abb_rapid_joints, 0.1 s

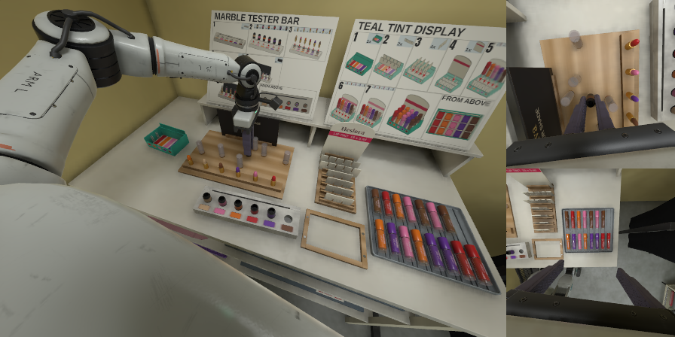R joints 124 58 -99 100 -68 107 -136, 420 -310 1131, 0 0 -100, 0 -100 0, 128. L joints 104 39 -118 81 -76 73 -40, 538 268 905, 0 0 -100, -97 -23 0, 20. Torso joints 370. Base. Head 28 49. Camera 139 37 1335, 57 31 -76, 47 -88 0
T_ROB_R: MoveAbsJ [124.4,57.9,-98.6,99.7,-68.2,107.1,-136.2], vmax, fine, tool0;
T_ROB_R: g_MoveTo 128.0;
T_ROB_L: MoveAbsJ [104.1,39.4,-118.3,81.0,-75.7,73.3,-40.0], vmax, fine, tool0;
T_ROB_L: g_MoveTo 20.4;
Set_torso [370.1];
Set_base [0.0,0.0,0.0];
Set_head [28.0,49.4];

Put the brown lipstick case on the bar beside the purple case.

T_ROB_L: MoveAbsJ [108.4,39.9,-117.0,83.2,-73.9,77.4,-38.6], vmax, fine, tool0;
T_ROB_L: g_MoveTo 12.5;
Set_base [-0.1,0.0,0.0];
